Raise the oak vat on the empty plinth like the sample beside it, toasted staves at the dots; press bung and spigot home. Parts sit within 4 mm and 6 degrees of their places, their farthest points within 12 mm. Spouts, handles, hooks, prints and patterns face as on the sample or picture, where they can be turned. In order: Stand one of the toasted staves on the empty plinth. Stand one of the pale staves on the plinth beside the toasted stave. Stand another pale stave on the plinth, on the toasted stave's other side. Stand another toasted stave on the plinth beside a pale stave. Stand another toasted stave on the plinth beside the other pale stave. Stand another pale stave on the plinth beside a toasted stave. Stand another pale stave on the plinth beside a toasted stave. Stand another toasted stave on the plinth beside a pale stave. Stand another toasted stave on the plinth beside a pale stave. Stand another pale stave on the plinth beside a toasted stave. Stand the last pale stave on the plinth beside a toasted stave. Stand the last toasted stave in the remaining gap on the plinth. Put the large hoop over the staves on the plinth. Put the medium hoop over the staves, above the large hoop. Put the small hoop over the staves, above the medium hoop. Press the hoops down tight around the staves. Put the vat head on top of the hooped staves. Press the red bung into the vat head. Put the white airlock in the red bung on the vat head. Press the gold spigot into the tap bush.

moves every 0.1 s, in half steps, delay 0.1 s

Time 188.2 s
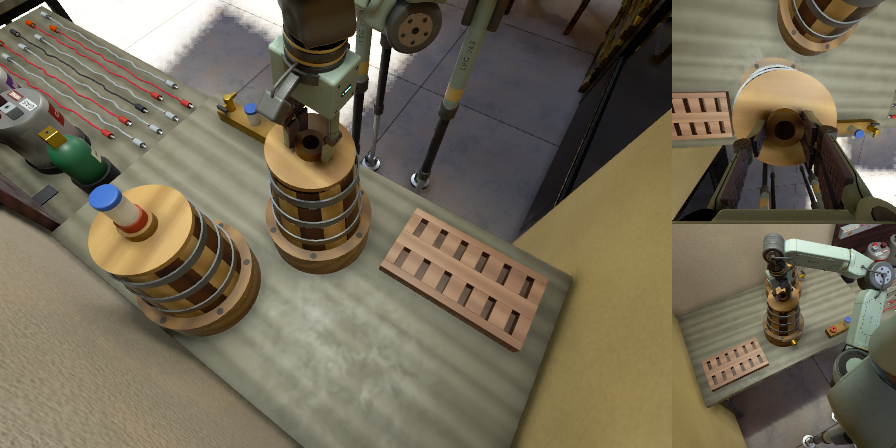C563 R493593329490599507417488555043e464556405

R500506500491500488500
R495506504491500488500
R493508505494500490500
R495514504497500494500
R499520502
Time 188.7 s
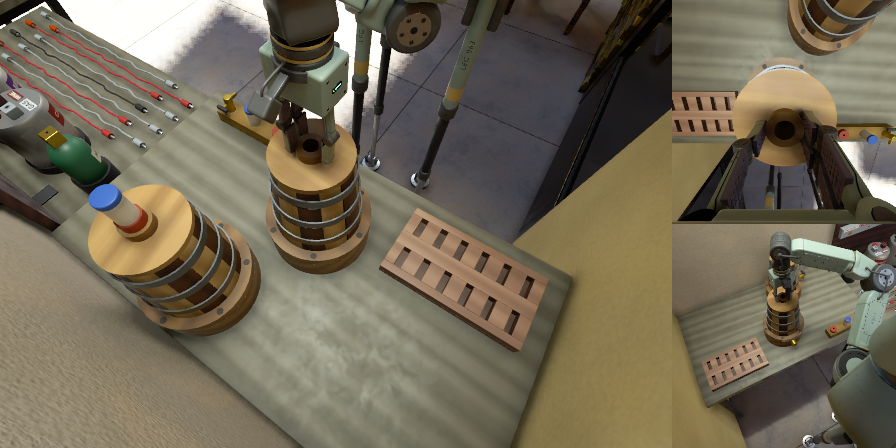C563 R492595329499600501417498555043e460560409

R500518500
hold
hold
R503510499
R503502499500500500513
hold
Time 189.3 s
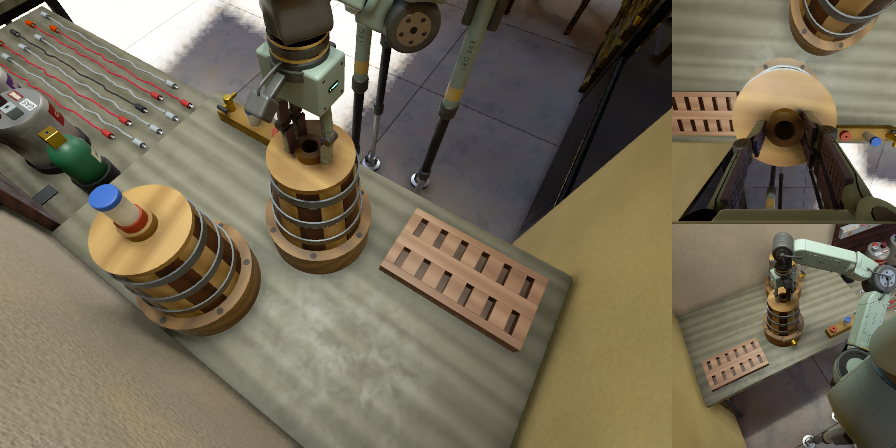C563 R492595330500600500417500555043e460561409

R503500499
hold
hold
hold
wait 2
R500480500
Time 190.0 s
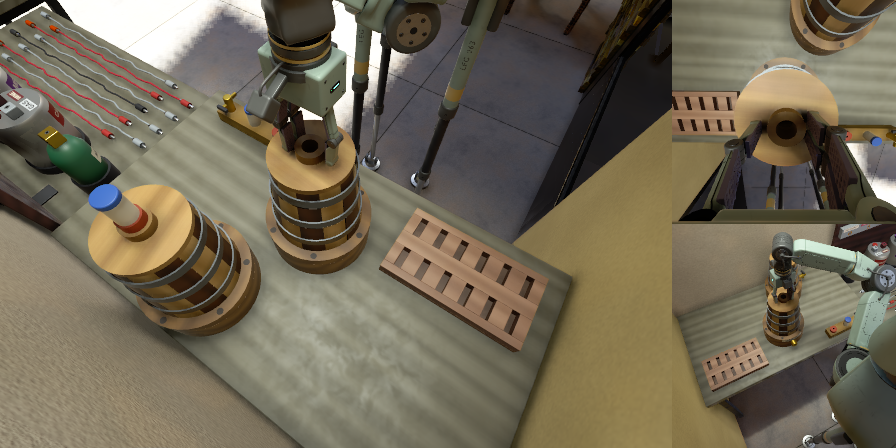C563 R493595329500600500417500555056e460561409

R500462500
R501454498
R500460500
R500474500
hold
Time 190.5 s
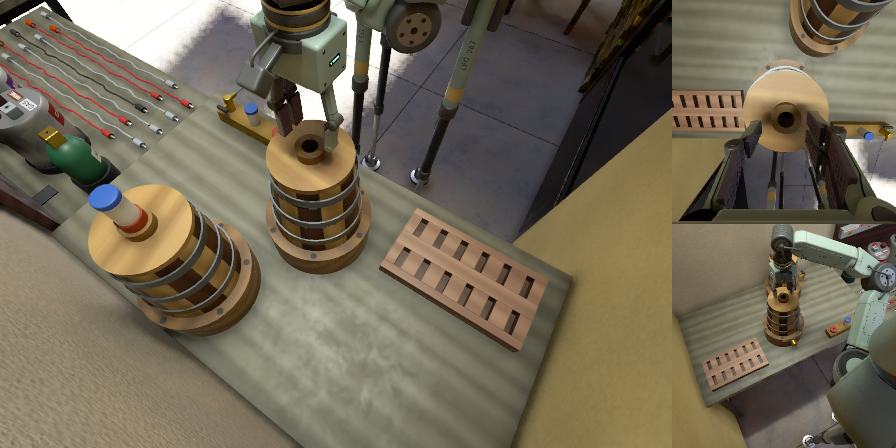C563 R492586329500600499417500555056e462557409

hold
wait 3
B498497500
B496492500
B495486500
B493480500
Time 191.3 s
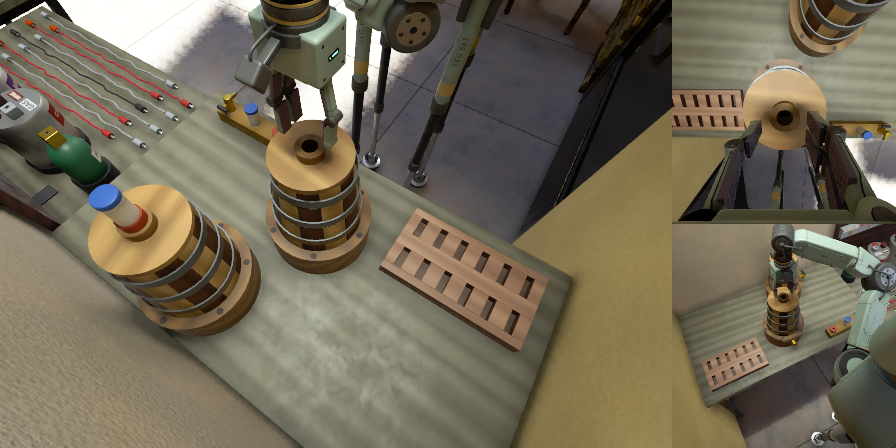C563 R492586330500600500417500555056e461557410

B491474500
B489470500
B488466500
B486462501
B485459501
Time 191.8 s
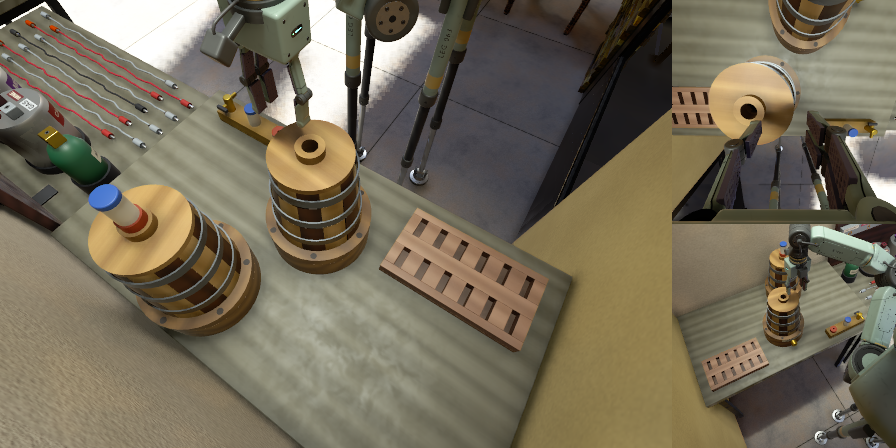C563 R483586339500600500417500555056e451557419

B484457500
B484457500
B484456501
B485458501
B486459500
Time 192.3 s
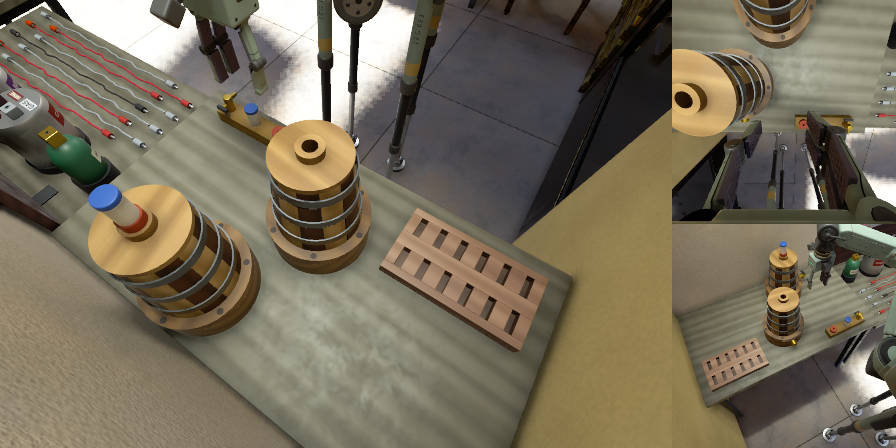C563 R464586357500600500417500555056e434557436

B486461500
B487465500
B488468500
B490473500
B492478500
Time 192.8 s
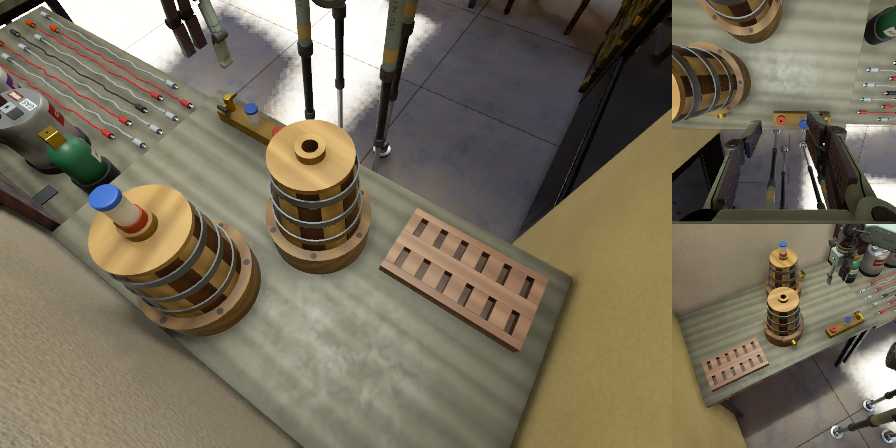C563 R449585371500600500417500555056e419557450

B494483500
B496489500
B498495500
hold
hold
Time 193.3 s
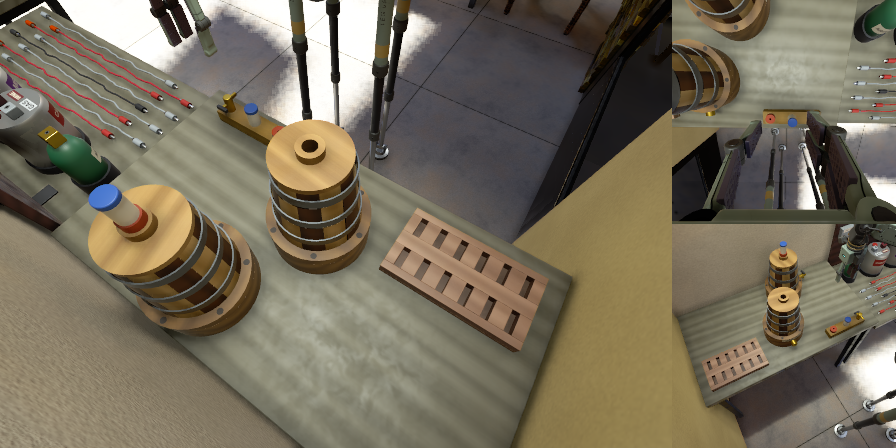C563 R443586377500600499417500555056e413557456

hold
hold
R509524505500512500496
R519550511500526500500
R530578516500540500500e482528513
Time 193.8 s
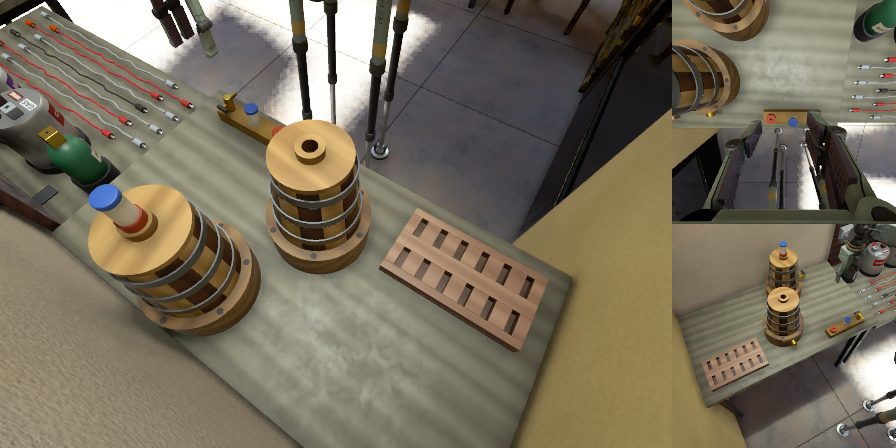C563 R444587377500600500418500558056e412557457

R537598520500550500500e476540510
R543612521500558500500e477540508
R545614522500560500500e476546503
R546616525499560497500e477552496
R546618525499560497500e478558490
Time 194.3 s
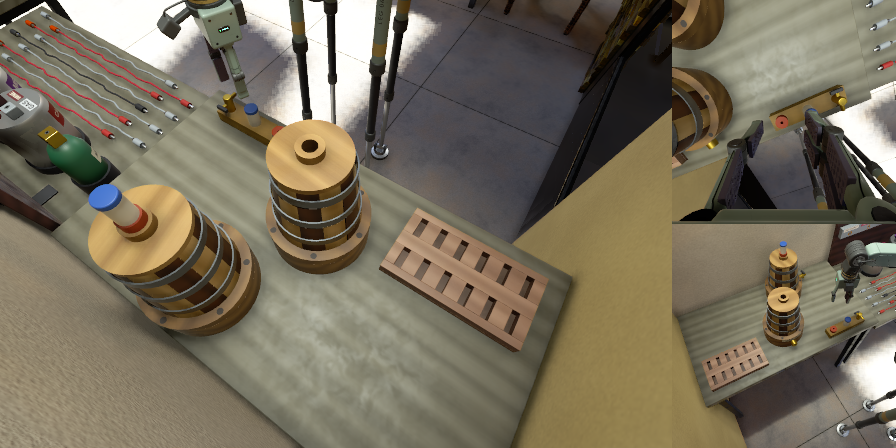C563 R454613383499600500452500588052e407566459

R544614524501560498500e486540488
R541606520500556500500e494522485
R532582517500544500500e498510487
R523558513500532500500
R512528507
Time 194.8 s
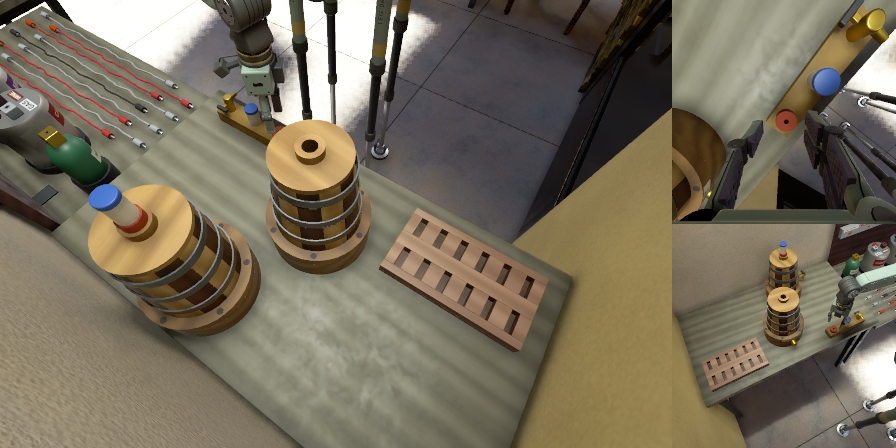C563 R464641388500600500499500600052e404574456

R505510503498506499500
hold
hold
hold
hold
R498498499
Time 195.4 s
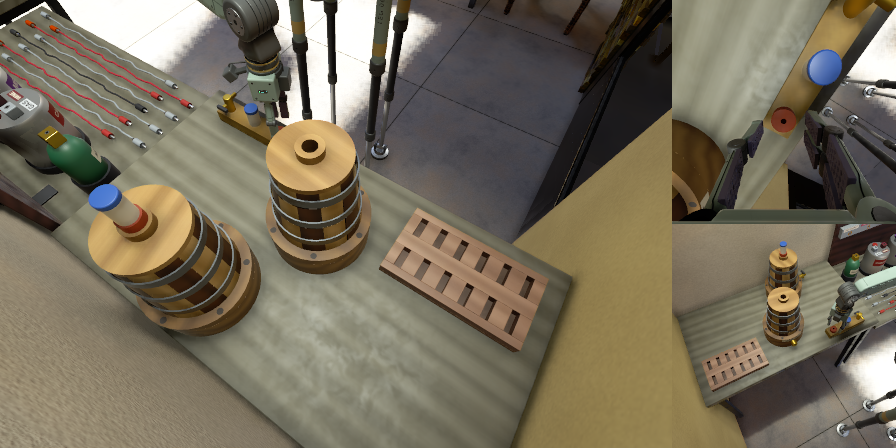C563 R466645389500600499507501600052e404575455

R497498496
hold
hold
hold
R501516503
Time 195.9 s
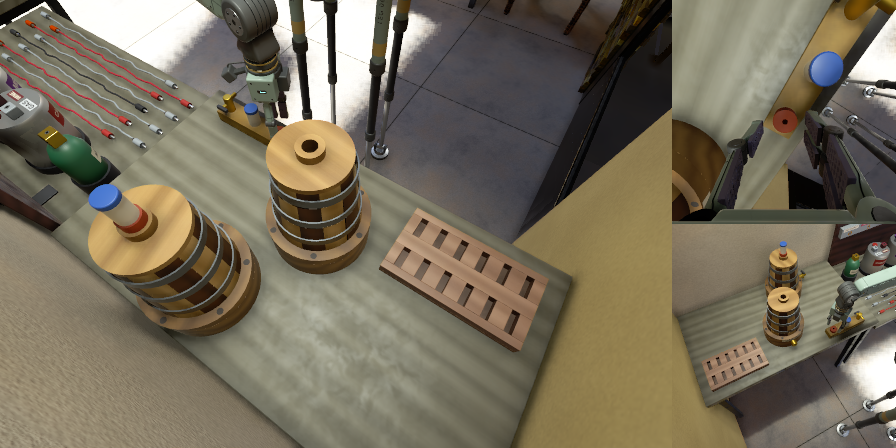C563 R466644389500600500507500600052e404575455

R501530503502500501500
R502536501
R501530498
R500518500
hold
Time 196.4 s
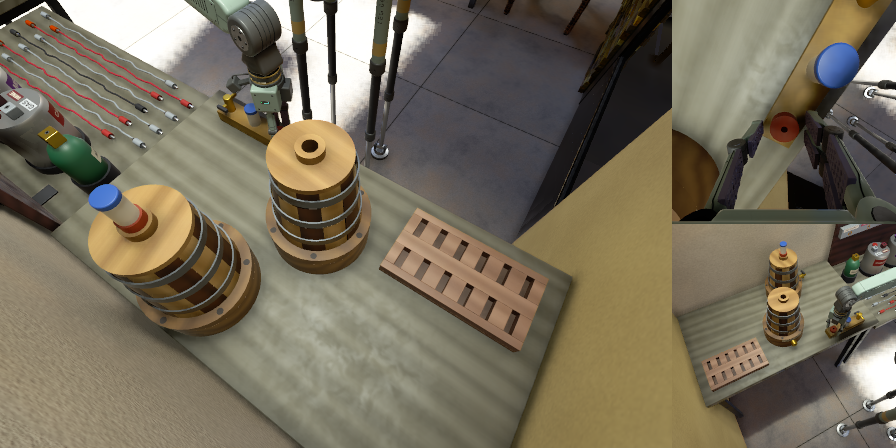C563 R466651389500600500507500600052e404577453

hold
R500500500500500500460
R500500500500500500460
R500500500500500500460
R500500500500500500460
R500500500500500500463
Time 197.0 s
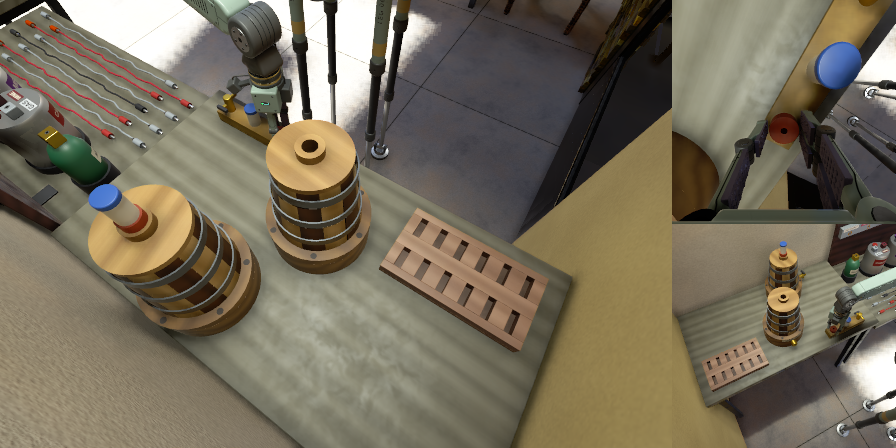C563 R466652389500600500507500600036e404577453

hold
hold
hold
hold
hold
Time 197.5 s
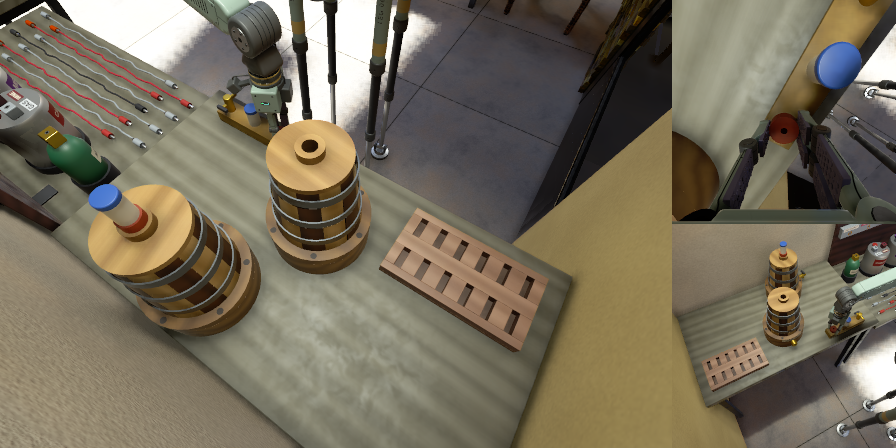C563 R466652389500600500507500600033e404577453

R500478500
R502456496
R507438483
R514430467
R522414453e518482455
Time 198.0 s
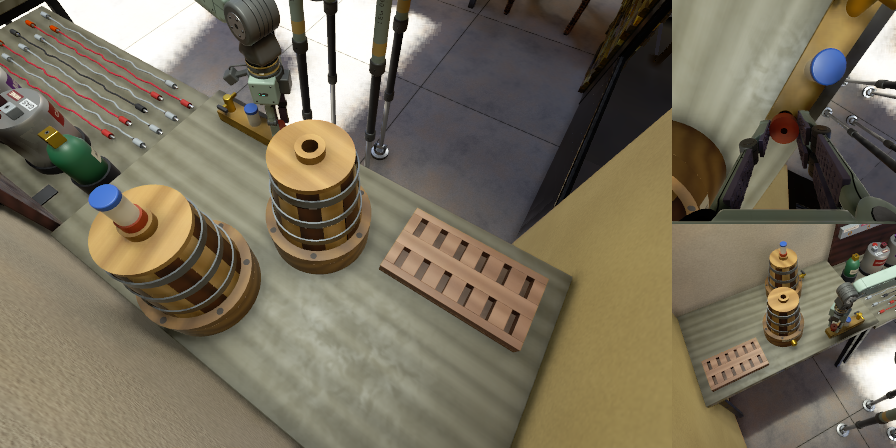C563 R466646388500600500507500600033e405574453

R526398444e518498439
R527392439e527486435
R526390437
R529394436500500500500
R530392434
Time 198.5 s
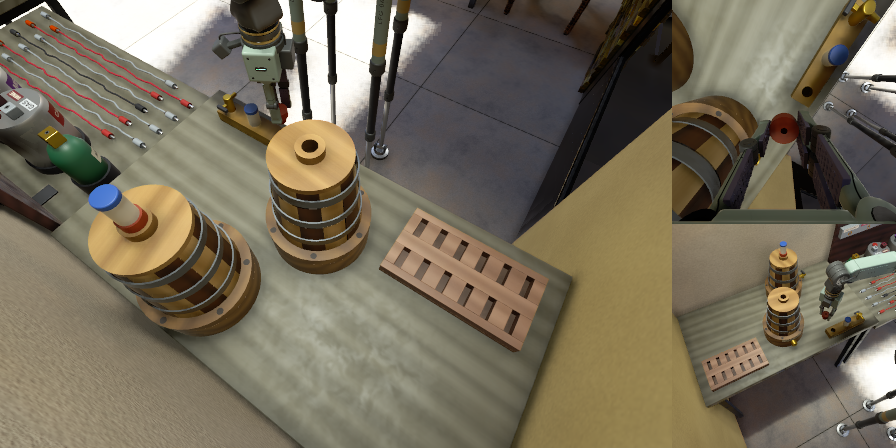C563 R472618373500600501506499600033e412568439

R532396431
R533400424
R537414417e572470428
R540426408
R545450397
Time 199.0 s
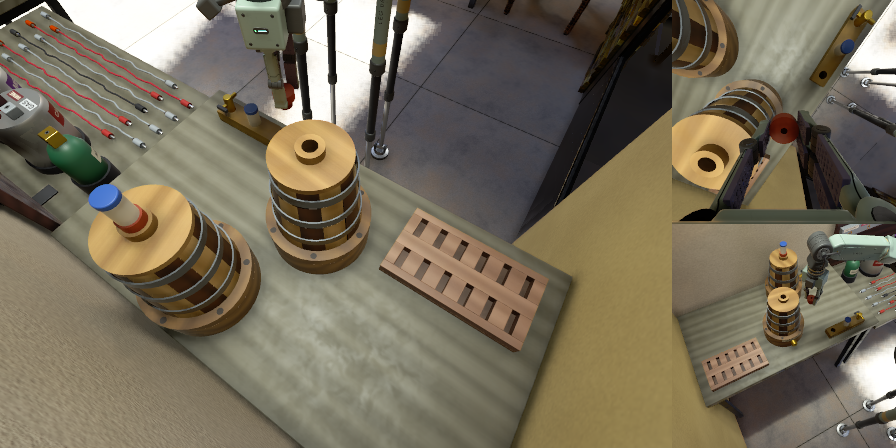C563 R481591354500600501506499600033e428556423

R546472395
R539492409
R527504430
R514508462
hold
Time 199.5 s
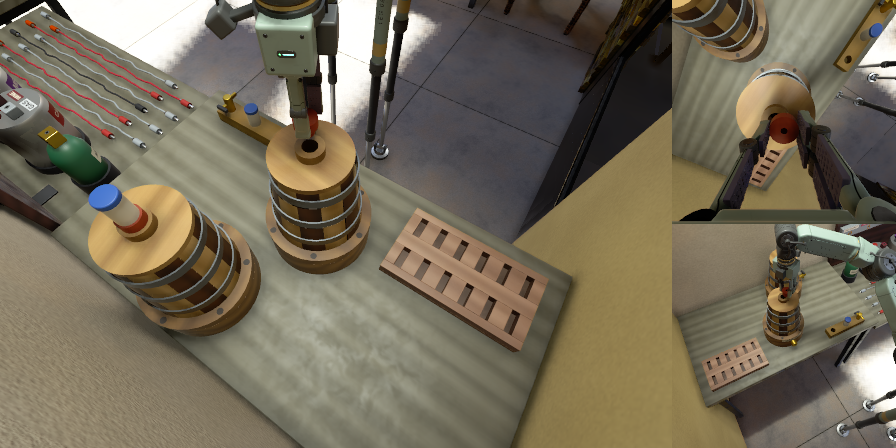C563 R491584331500600501506499600033e450555404

hold
hold
R498510499
R498520499
R498526499
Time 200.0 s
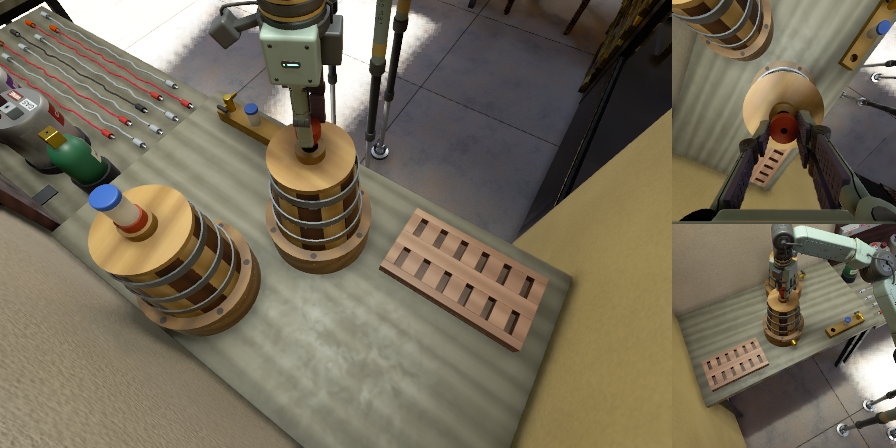C563 R492585330500600500506500600033e451556403

R500524500
R500526500
R500534500500500500500
R498538499
R498542499
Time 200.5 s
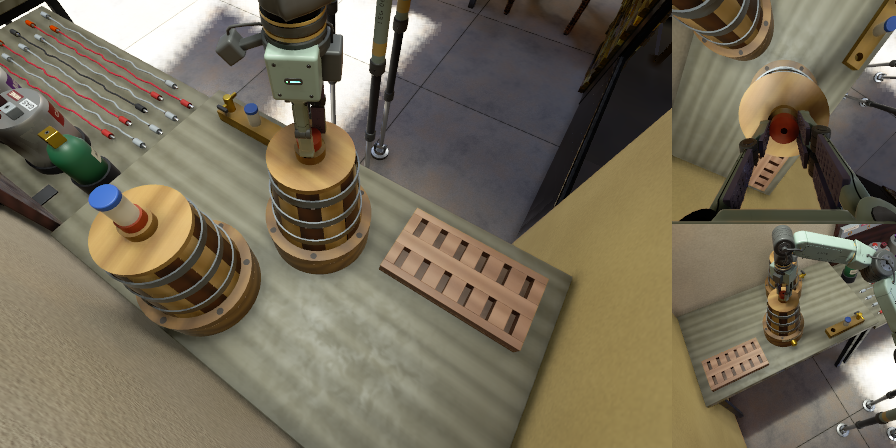C563 R492590330500600499506501600033e448558403

R499536497
hold
hold
R501516498
R502500496500498500500
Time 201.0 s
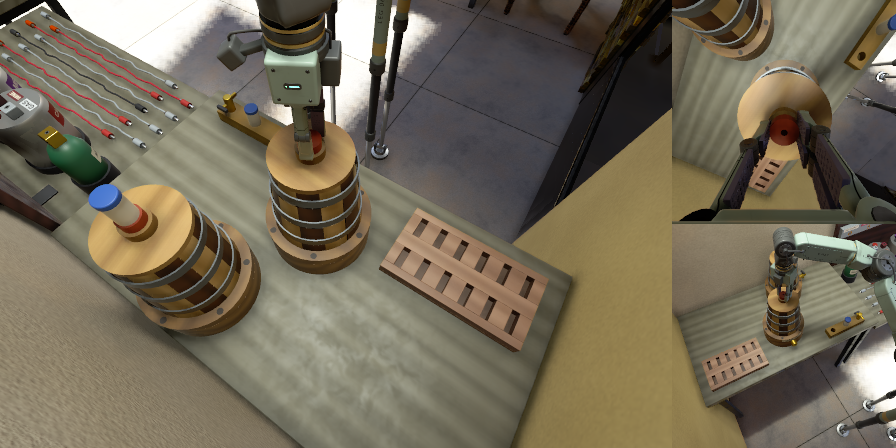C563 R491591329500600499507501600032e447558404

R502498496
R503496499
hold
hold
R501500498
R501502498498500499517
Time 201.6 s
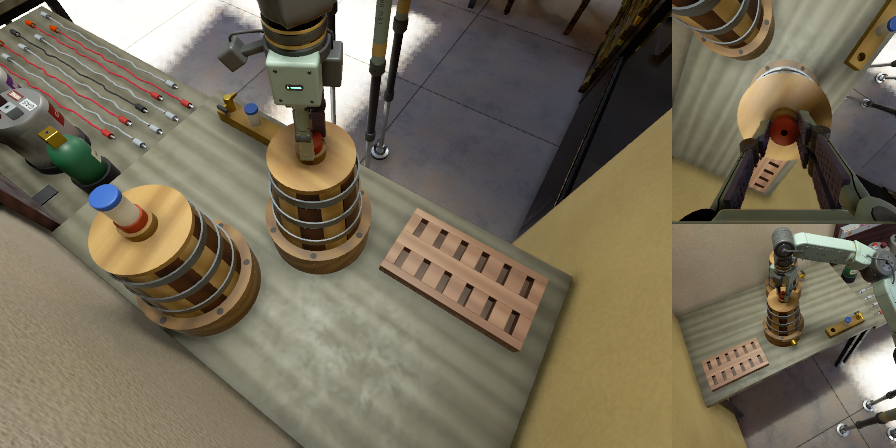C563 R492591329500600499506501600032e448558404

R501504498
hold
hold
hold
hold
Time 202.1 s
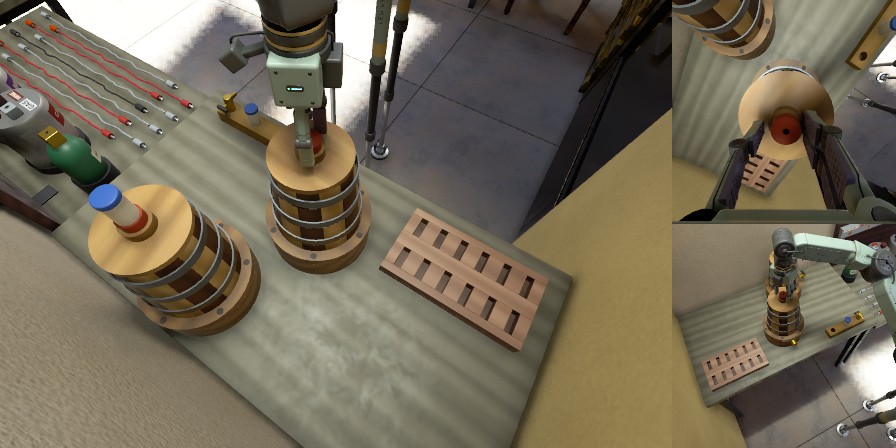C563 R492592329500600498506502600049e447558404

hold
hold
R496478503
R492460507501502498500
R476468519
R455490532500504496500
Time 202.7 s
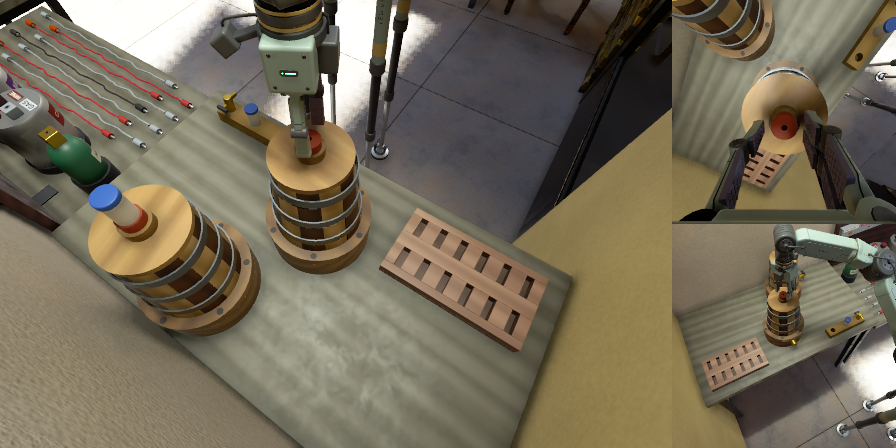C563 R491587330501600499507501600050e448557404

R433510552500506491500
R421524568500508488500e400520573
R423540581501510487500
R431554588501510487500
R440562592501510487500
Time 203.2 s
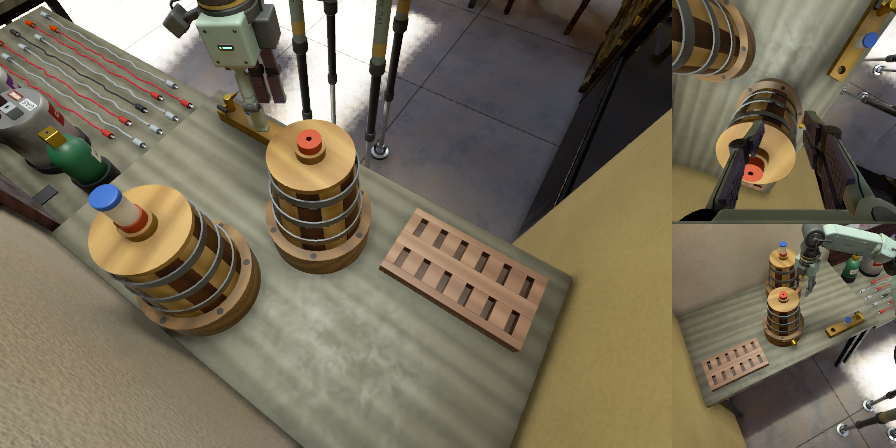C563 R473592346509600497514501599050e428559420

R444568593501508487500
R450572591501508487500
R454574591500508488500e434566603
R457574590500510488500e445566607
R457576590500508488500e457566611
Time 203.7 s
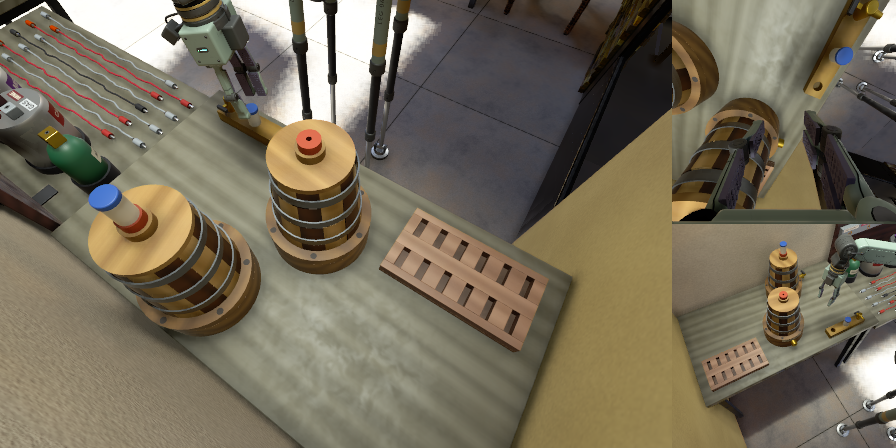C563 R460610370519598494522501598050e407572447

R457576590500508488500e468572612
R461576588500508488500
R463576584500508488500
R463574580499508490500
R470560566500506491500
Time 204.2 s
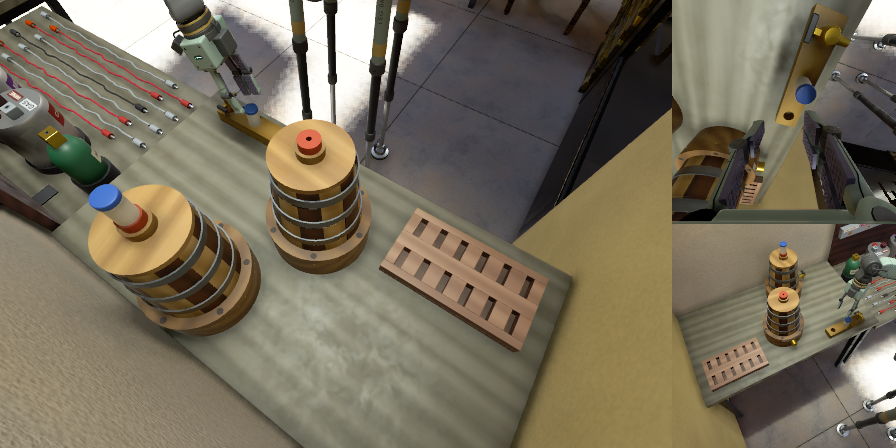C563 R449630393529595490529501596050e399591478

R478544547499504493500
R488524525
hold
R500500500
hold
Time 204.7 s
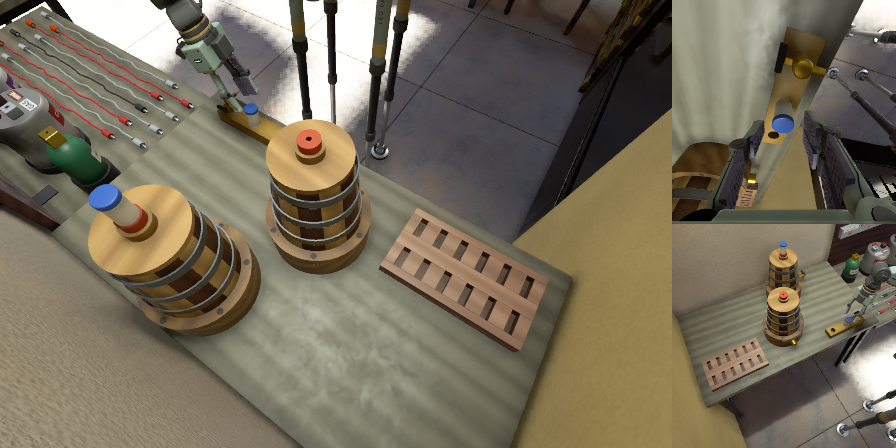C563 R445638402533594489532500595050e401601494

R501504498
R506524497
R513544493
R518554492
R517548494
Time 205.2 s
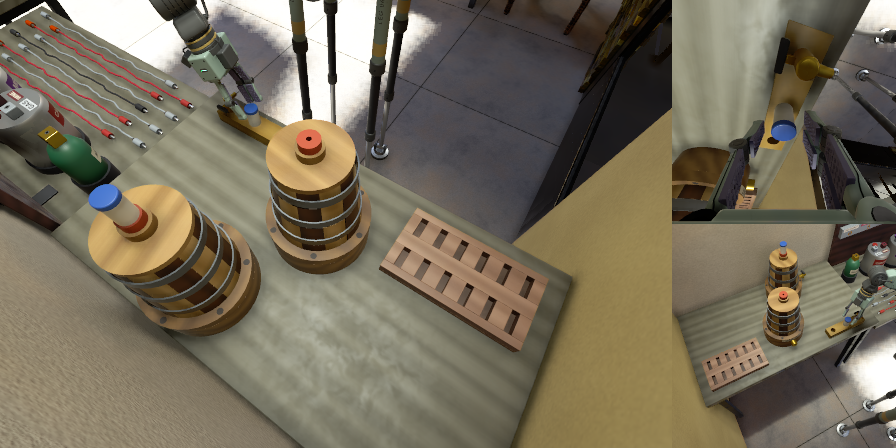C563 R447644401533594489532500595050e401602493

R510528499
R503510499
hold
R500500500500502500474
hold
hold
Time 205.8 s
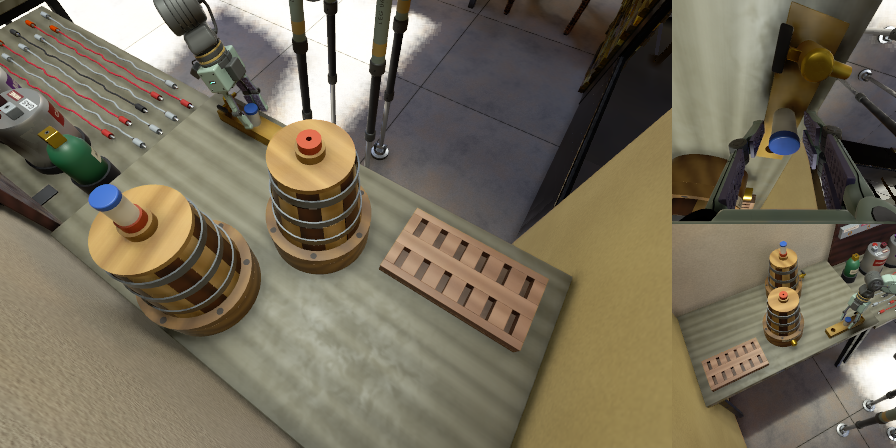C563 R449649400533594489532500595049e401605492

hold
hold
hold
hold
hold
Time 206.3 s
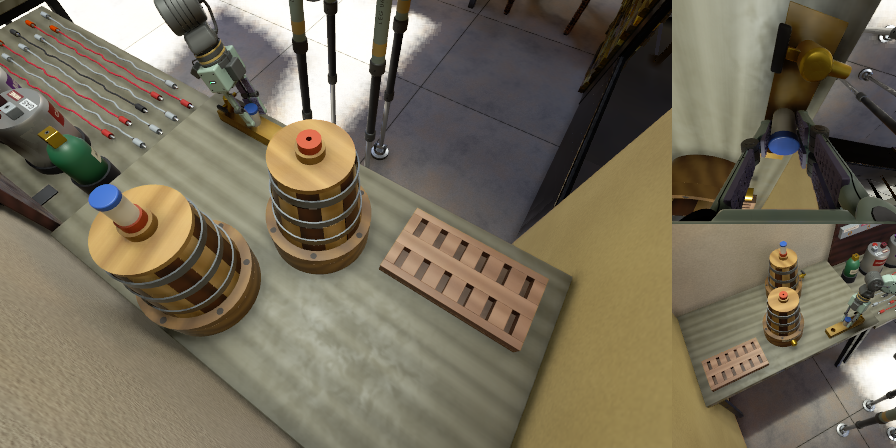C563 R449649400533594489533500595030e401605492

R500500500500500500490
hold
hold
hold
hold
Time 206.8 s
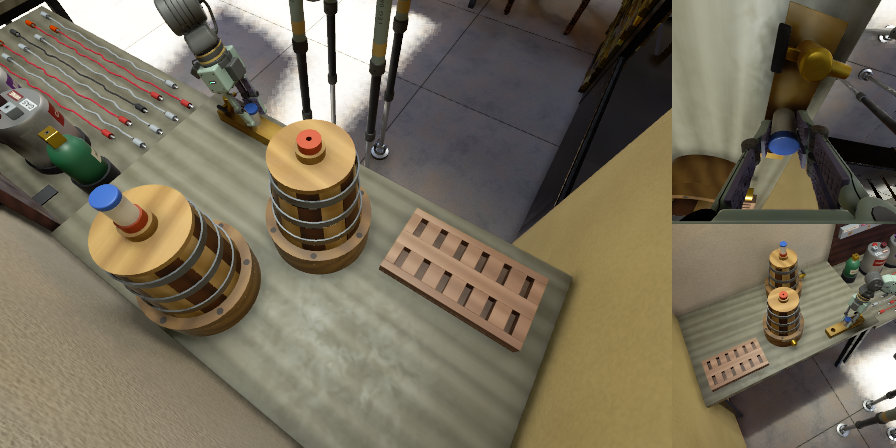C563 R449649400533594489533500595030e401605492

hold
R500478500e499492493
R501456498e497484489
R506444489
R513442477
R527434455500500500500
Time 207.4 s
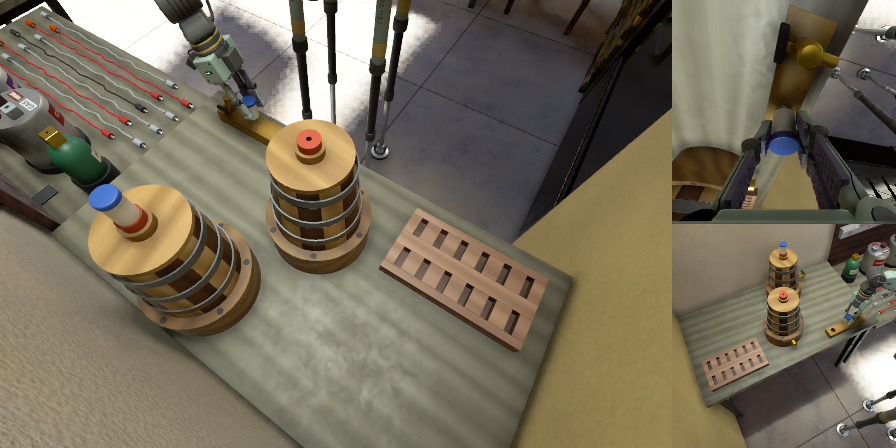C563 R449642399532594489533500595030e400602490

R537420438
R544408428
R546404425
R548404421e517438400
R549404420e526438400
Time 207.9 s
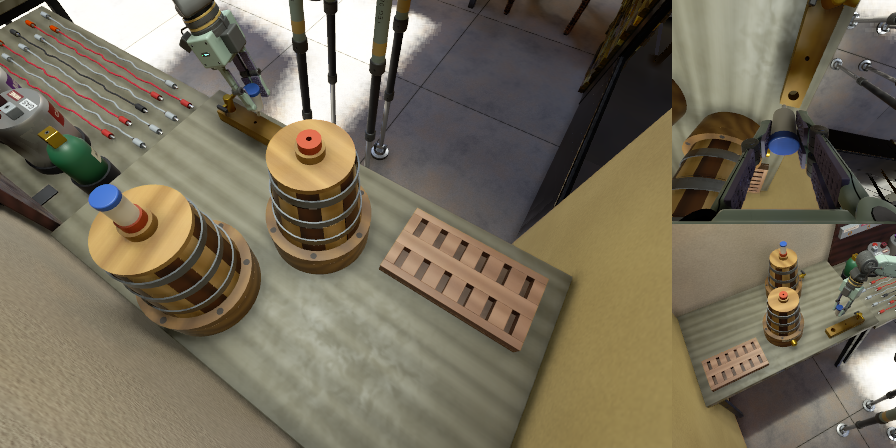C563 R459621384532594490532499595030e400586469

R548408421e533440406
R548406421e541438409
R549410420e549442408
R552414414
R554422411
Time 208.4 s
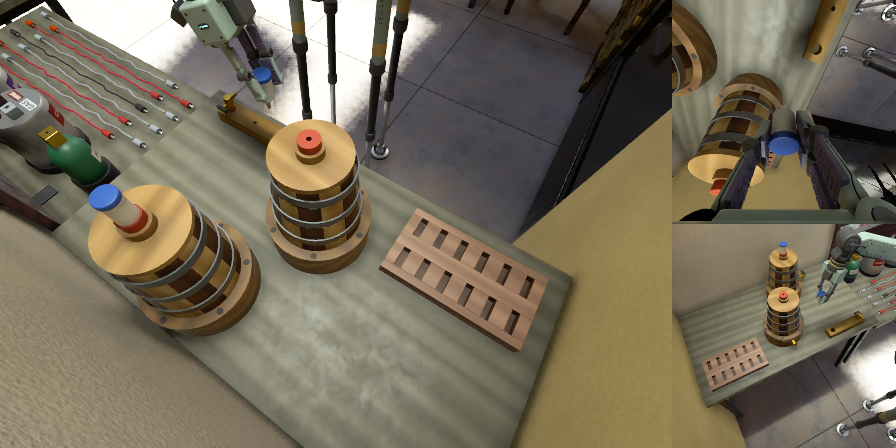C563 R470598365532594490532499595030e410569442

R557428406
R560442400e582476401
R561456399e586500394
R551476412e575506414
R537490433
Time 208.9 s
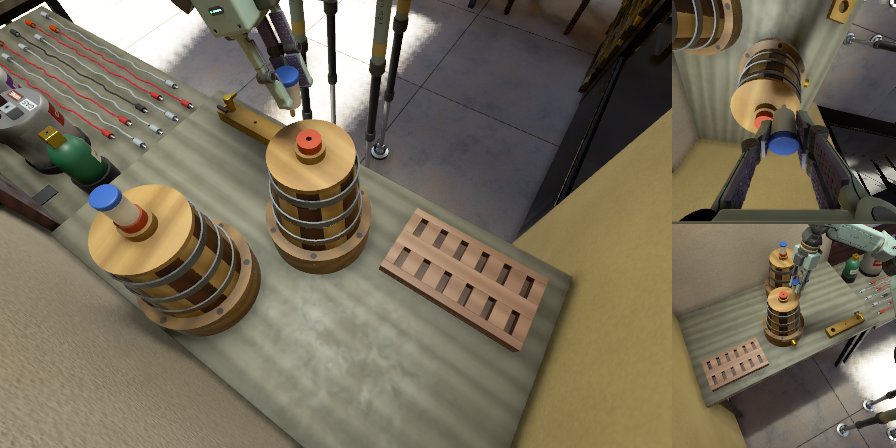C563 R487578338533594490532499595030e430560416

R519496462
R505502487
hold
hold
hold
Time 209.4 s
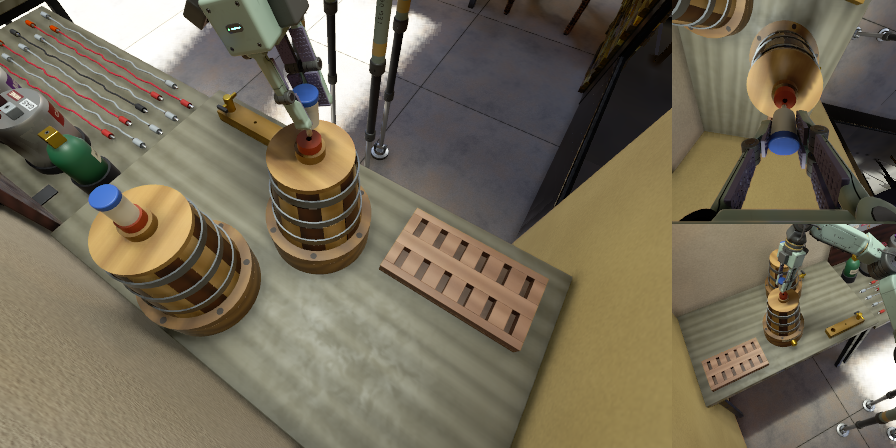C563 R492576329532594489533500595030e438560408

hold
R500502500
hold
R500502500
hold
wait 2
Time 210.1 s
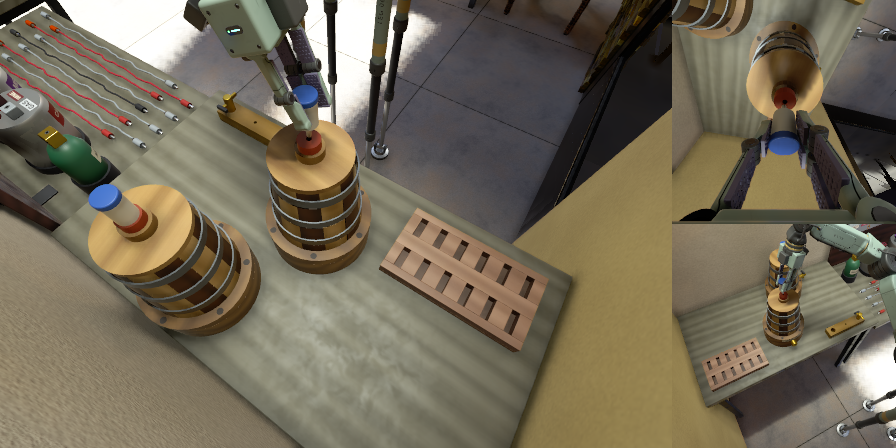C563 R492576329532594489533500595030e438560408

R499510502
R496520503501498498500
R496526503
R497526501
R500528500
R500536500
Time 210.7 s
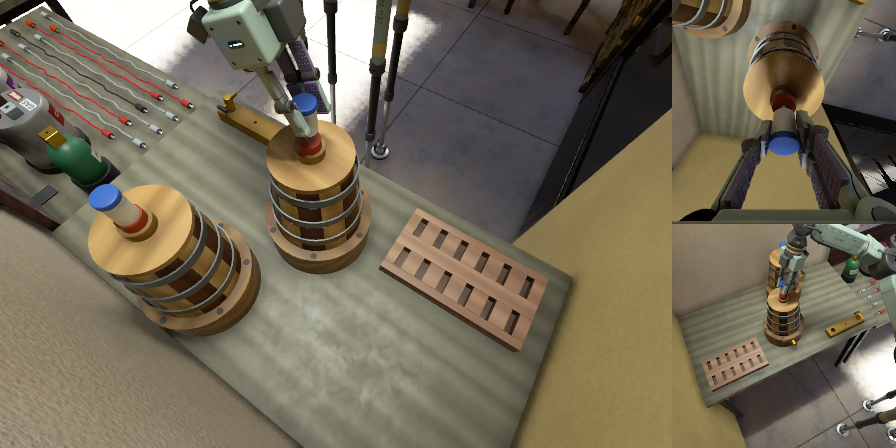C563 R491580330533594490532499595030e436563409

R499542497
R499540497
R498528499
hold
R499524497
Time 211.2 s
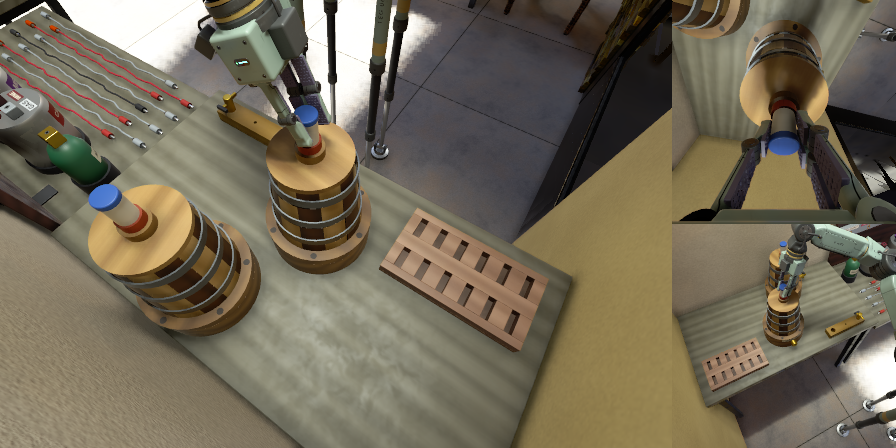C563 R492585330533594489532500595030e433565410

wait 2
R501514498
R501504498502500501518
R500502500
R500500500
hold
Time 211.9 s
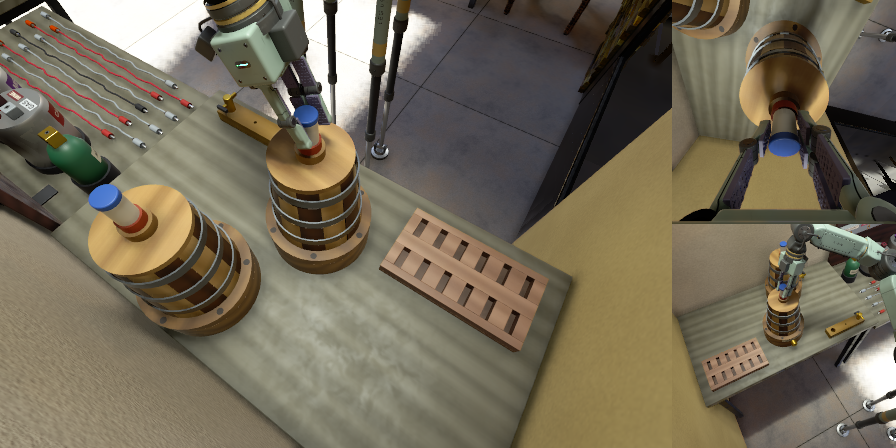C563 R492585329533594489532500595037e434565410

hold
hold
hold
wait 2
R490474501
R480450507500500500496
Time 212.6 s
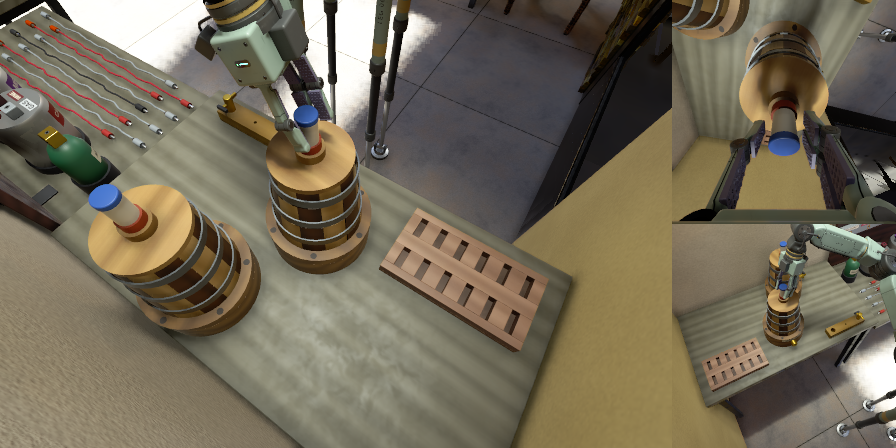C563 R492585329533594489532499595048e434565409

R473450515498496499500
R468476521498492499500
R453510536499482497500
R441538552500472496500
R431558567500462496500
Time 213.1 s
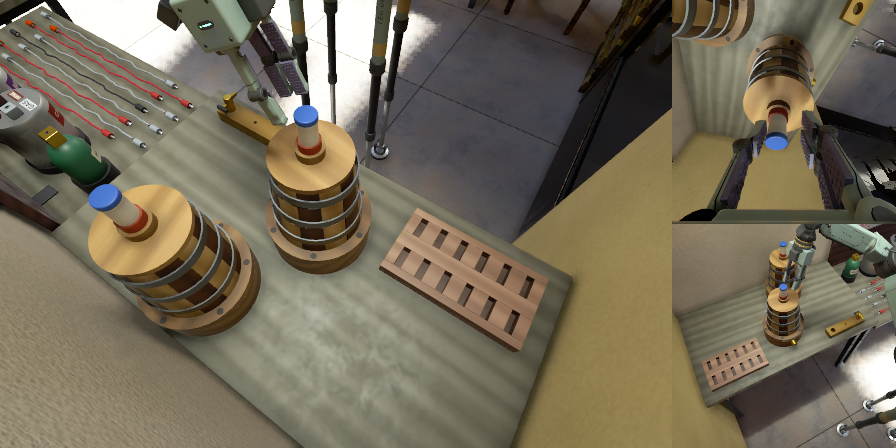C563 R482579336535593492523500597044e431563414

R428568577500458496500e428568547
R431570583500456496500e433564555
R429574587503454495500e441542570
R434574587503454495500e450520578
R436576588503452495500e457514581
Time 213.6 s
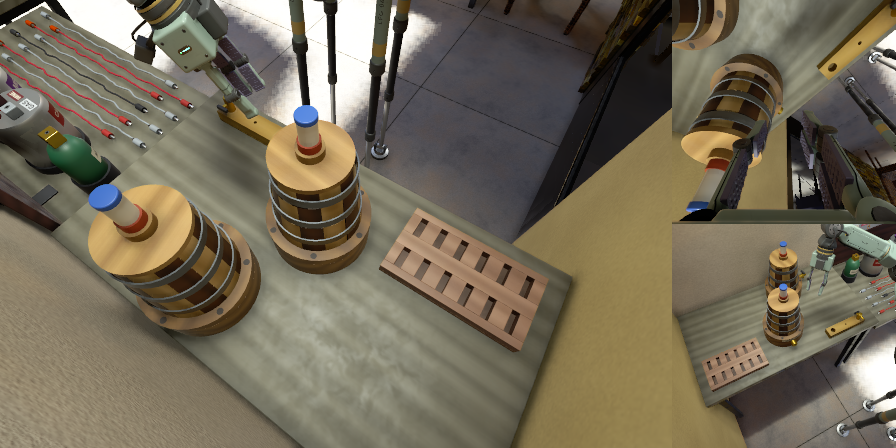C563 R464597357540592506485500599044e413577429

R438574587503454495500e466508577
R438574587505454496500e474506572
R438576591505452496500e479500571
R439576590505452496500e484496571
R439576590505454496500e487500566
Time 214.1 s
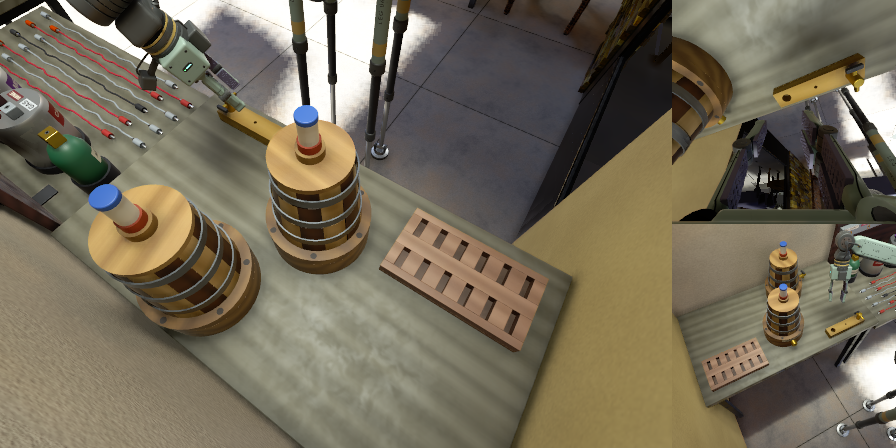C563 R448616380538589524446500584044e404579449

R437576589505454496500e491496566
R438574587504454497500e495494559
R444566581504458497500e500488550
R457554565504466497500e499498536
R468540546503474499500
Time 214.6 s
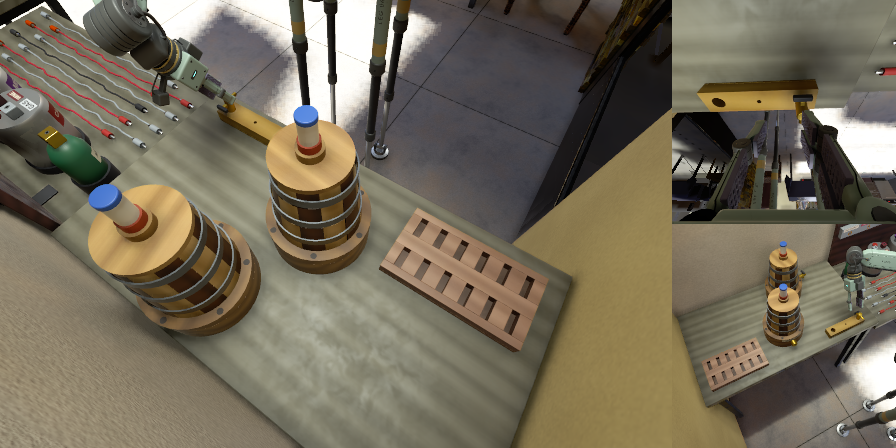C563 R433635402528587540418500557044e402578466

R483520523502486501500
hold
hold
hold
hold
